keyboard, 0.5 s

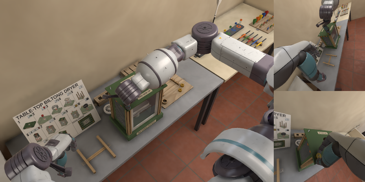R -49 943 743, 1 100 0, 7 -1 100, 9, tips 16 36 153, 26 75 155, 9 56 87. L -253 803 372, 0 100 0, -8 0 -100, 77, tips 21 -9 154, 30 -106 155, 6 -107 154. Base. Camera 1241, 0 75 66, 100 0 0

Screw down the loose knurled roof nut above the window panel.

R> z7 thumb -8 -14 1 index 4 14 2
